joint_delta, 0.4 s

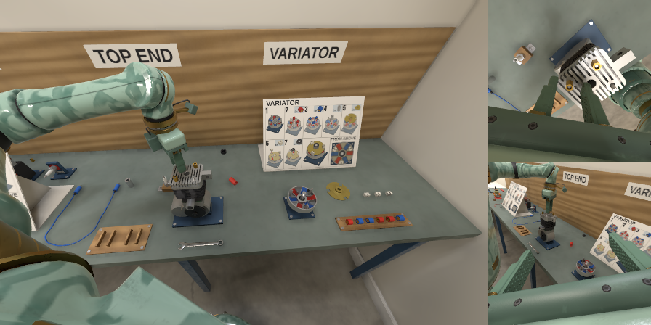R joints 11 38 29 131 -89 97 -87, 353 -235 352, 25 96 -12, 91 -19 36, 110. L joints 95 78 -81 126 133 -118 -117, 375 347 224, 0 0 -100, -42 -91 0, 34. Torso joints 322. Base. Camera 146 35 562, 65 30 -70, 43 -90 0

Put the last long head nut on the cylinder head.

L582495482465610414814490 B500500500
